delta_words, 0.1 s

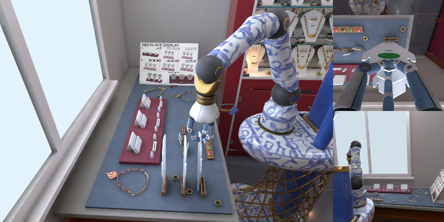R 116 485 567, 0 100 0, -55 0 -84, 1, tips 0 -8 146, 5 2 145, -10 5 146. Base. Camera 1602, 0 55 84, 100 1 0

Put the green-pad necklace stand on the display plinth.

R right 1 up 28 close 1t500509495i487493491m514492491
